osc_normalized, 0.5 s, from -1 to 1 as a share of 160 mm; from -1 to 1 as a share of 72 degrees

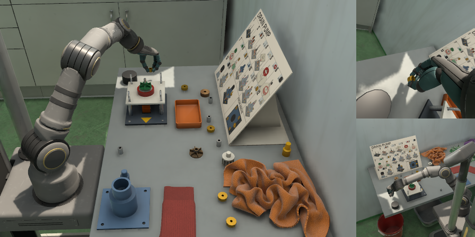R 331 472 53, 0 0 -100, 94 35 0, 8, tips 12 28 104, 19 50 105, 4 48 104. Base. Camera 410 -754 809, 1 77 -63, 100 -3 -1

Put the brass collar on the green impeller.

[-0.028, -0.493, 0.312, 0.002, 0.003, 0.256, 1.00, 0.007, 0.001, -0.003, 0.000, 0.000, 0.000, 0.000, -0.007, -0.006, 0.000, 0.000, 0.000]
